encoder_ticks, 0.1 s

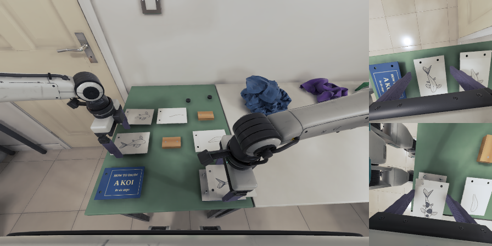R joints 94 38 -106 136 -98 79 7, 284 -126 58, 1 0 -100, 100 3 1, 104. L joints 105 49 -122 106 94 -68 -33, 443 254 46, 0 1 -100, 100 6 0, 128. Torso joints 324. Base. Head 0 50. Camera 147 0 508, 64 0 -77, 0 -100 0
3118,2482,840,3599,931,2942,2124,104,3248,2608,660,3259,3117,1273,1674,128,324,0,0,2048,2048,2617

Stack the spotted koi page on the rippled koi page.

3111,2455,848,3587,932,2940,2140,93,3248,2608,660,3259,3117,1273,1674,128,324,0,0,2048,2048,2617
